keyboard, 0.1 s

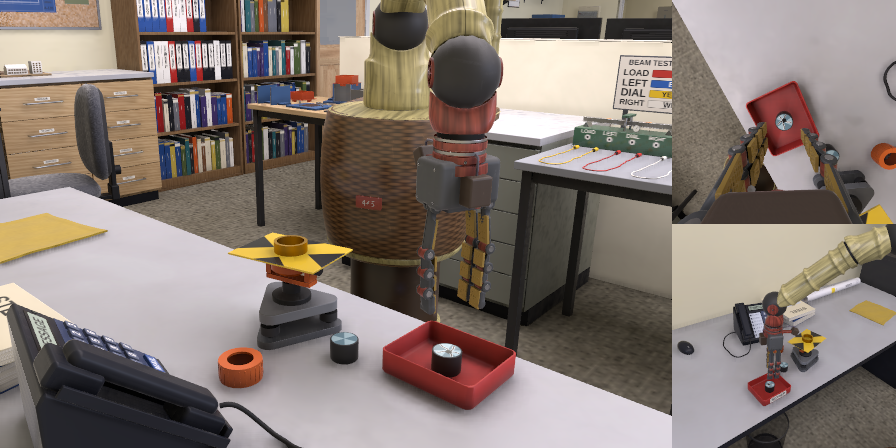R 150 324 722, 0 100 1, -91 1 -42, 54. Camera 441, 0 30 95, 100 0 0

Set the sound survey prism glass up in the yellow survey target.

> a14 r16 w3
